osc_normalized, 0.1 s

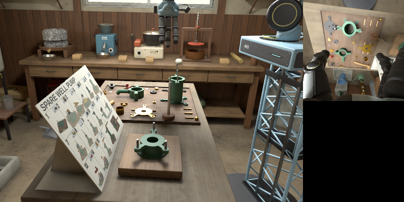R 522 -188 1217, 0 0 -100, 21 98 0, 145, tips 0 -86 176, 30 126 156, 0 83 179, -30 126 156. Base. Camera 859 985 1392, -21 -90 -37, -98 21 2

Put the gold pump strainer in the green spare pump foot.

[0.085, 0.038, -0.093, 0.001, 0.005, 0.061, -0.67, 0.000, 0.018, -0.006, 0.000, 0.000, 0.000, 0.000, -0.021, -0.006, 0.000, 0.000, 0.000, 0.000, 0.000, 0.000]
